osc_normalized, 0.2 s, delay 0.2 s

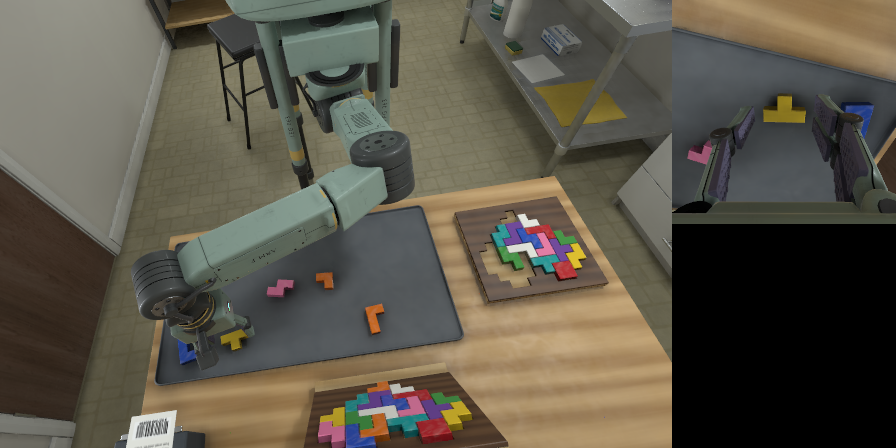R 716 -292 53, 0 0 -100, 19 -98 0, 64. Base. Camera 942 -56 704, -56 0 -83, 14 98 -10

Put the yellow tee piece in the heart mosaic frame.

[0.000, -0.001, -0.020, 0.000, 0.000, -0.007, -0.06, 0.000, 0.000, 0.000]
